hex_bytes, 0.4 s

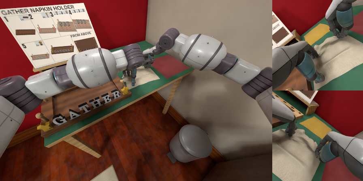R 85 424 621, 0 100 0, -62 0 79, 0, tips 23 59 149, 29 72 153, 6 54 151. L -41 438 502, 0 100 1, 42 1 -91, 81, tips 21 -7 154, 30 -106 155, 6 -110 154. Base. Camera 458, 0 75 67, 100 0 0

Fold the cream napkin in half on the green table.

800800800800800800FFF8008008008008008008008008008088487FA8067FB8025777FF8157FF80080080080080D800800800800
